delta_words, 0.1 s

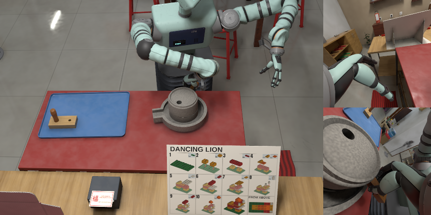R 64 1278 1339, 8 99 15, -90 1 43, 17, tips 12 22 105, 18 51 104, 3 52 104. L 415 1210 1315, -47 86 -20, -39 0 92, 81, tips 13 11 103, 18 -88 105, 3 -90 105. Base. Camera 1383, -4 72 69, 100 6 0

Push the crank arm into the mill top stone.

R left 23 away 7 ccw 14 tipleft 1 close 15t501513497i500499500m500500500 L left 1 up 1 tipaway 0t500500500i500500500m500500500 B500500500
